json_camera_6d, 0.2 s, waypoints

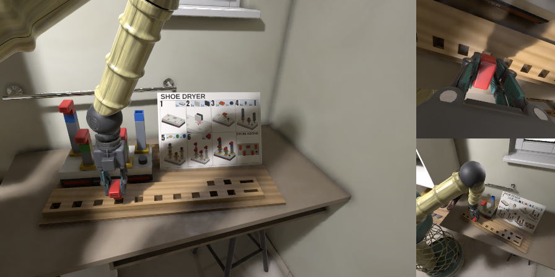R -280 143 770, -6 85 52, 98 -4 18, 31. Camera 633, 6 -86 -51
{"arm": {"position": [-0.280, 0.143, 0.770], "rotation": [-0.174, -0.519, 0.837, 0.983, -0.036, 0.182], "gripper": 0.031}}

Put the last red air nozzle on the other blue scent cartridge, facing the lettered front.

{"arm": {"position": [-0.277, 0.102, 0.746], "rotation": [-0.174, -0.517, 0.838, 0.983, -0.035, 0.183], "gripper": 0.024}}
